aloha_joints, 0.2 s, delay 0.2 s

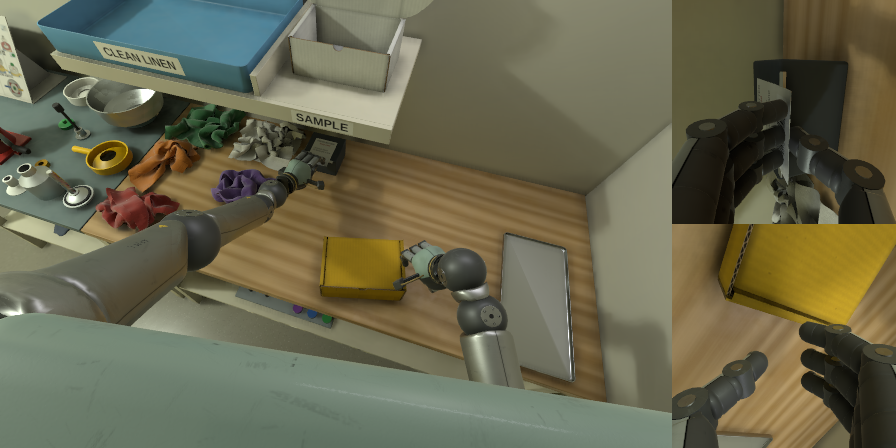R joints -16 4 -10 119 -15 -78 -10, 446 -145 135, 40 11 -91, 73 56 39, 25, tips 0 -22 145, 23 21 146, 0 21 146, -23 21 147. L joints 45 12 -92 22 22 9 81, 791 177 81, 88 -32 -36, -34 12 -93, 0, tips 0 9 144, 23 -6 146, 0 -6 147, -23 -6 146. Torso joints 927. Base. Head 8 59. Camera 122 10 838, 51 8 -86, 15 -99 0
[0.789, 0.216, -1.600, 0.382, 0.389, 0.158, 1.407, 0.00, 0.000, 0.009, 0.144, 0.023, -0.006, 0.146, 0.000, -0.006, 0.147, -0.023, -0.006, 0.146, -0.277, 0.071, -0.167, 2.080, -0.255, -1.358, -0.171, 0.20, 0.000, -0.022, 0.145, 0.023, 0.021, 0.146, 0.000, 0.021, 0.146, -0.023, 0.021, 0.147, 0.927, 0.000, 0.000, 0.000, 0.147, 1.028]

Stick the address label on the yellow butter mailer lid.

[0.822, 0.402, -1.638, 0.743, 0.379, -0.015, 1.374, 0.00, 0.000, -0.002, 0.139, 0.023, -0.002, 0.144, 0.000, 0.003, 0.143, -0.023, 0.000, 0.144, -0.278, 0.071, -0.167, 2.081, -0.255, -1.358, -0.171, 0.20, 0.000, -0.023, 0.145, 0.023, 0.021, 0.147, 0.000, 0.021, 0.146, -0.023, 0.021, 0.147, 0.927, 0.000, 0.000, 0.000, 0.147, 1.028]
